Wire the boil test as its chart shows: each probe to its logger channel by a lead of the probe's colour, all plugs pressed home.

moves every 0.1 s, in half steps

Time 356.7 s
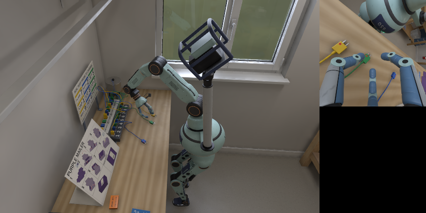C539 R487784581561568460479466409045t500470647i527516647m474515647e500677576

R537530515488498498500
R519514507496500499500
hold
hold
hold
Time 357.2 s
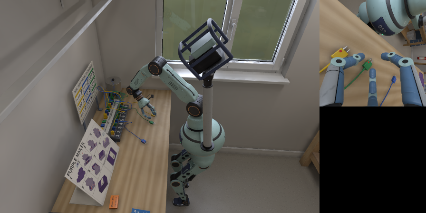C539 R490787583561567458479463410045t500470647i527516647m474515647e499680580

hold
hold
hold
R498500499
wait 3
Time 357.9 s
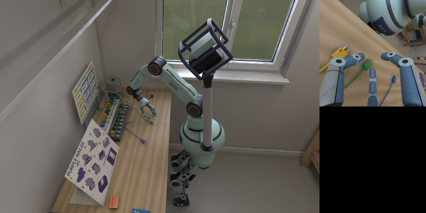C539 R490787582561567458479463410045t500470647i527516647m474515647e499680580

R497506490
R494516481497498501500
R490528473
R488536473
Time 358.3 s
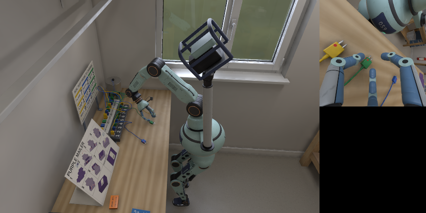C539 R488791578562567458480462410045t500470647i527516647m474515647e497682579

R495536479
R499532489498500499500
R501522496
R501514498t500505500i495497500m505497500
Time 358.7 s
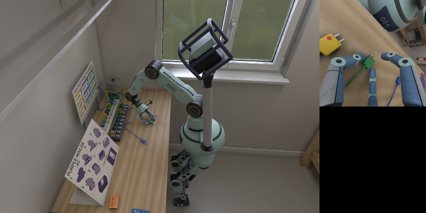C539 R488797576562566458480461410044t500471646i527516647m474515647e494686578

R500510500t500505500
R497510501i495497500
Rt500501500i496497499m504498499
R498506499t500505499i490494496m509494496
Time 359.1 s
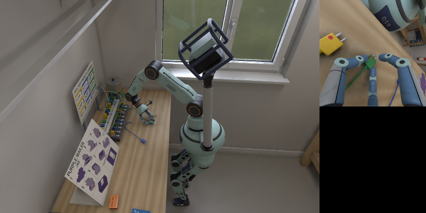C539 R488798576562566458480461410031t500478645i521512647m480512646e493687579

Rt500510496i484491492m515491492
R499504497499500502500t500507498i489494495m511493495
R501502498i495497498m507493497
Rt500502500i503502502m501493499
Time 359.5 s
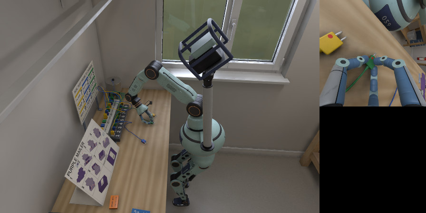C539 R487798576562566458480461410017t500481645i509505641m485513645e493687579

hold
R500502500t500506498i498499500m507489496
Rt500509496i493496496m512488493
hold
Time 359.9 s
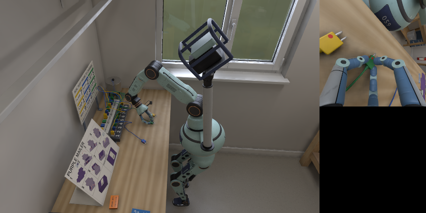C539 R487798576562566458480461410015t500481645i507504641m484512645e493687579

Rt500510496i494497497m513488493
R500502500m511487493
Ri499499500m510486493
hold
hold
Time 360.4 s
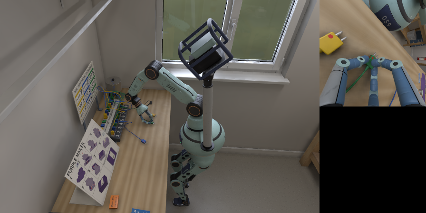C539 R487798576562566458480461410012t500482645i504502639m486513645e493687579

hold
R500496500m509484493
R500488500
R494466500504504501500t500509497i502501502m506485495
